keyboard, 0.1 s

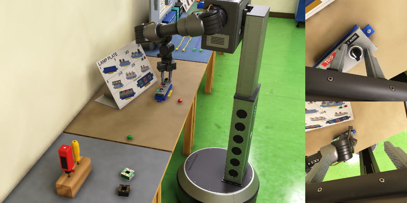R 50 664 2183, 0 100 0, 53 0 85, 110. L 81 1102 2077, 0 100 0, 95 0 30, 37. Base. Camera 1166, 0 52 85, 100 0 0

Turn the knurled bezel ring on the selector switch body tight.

L> q3 x37
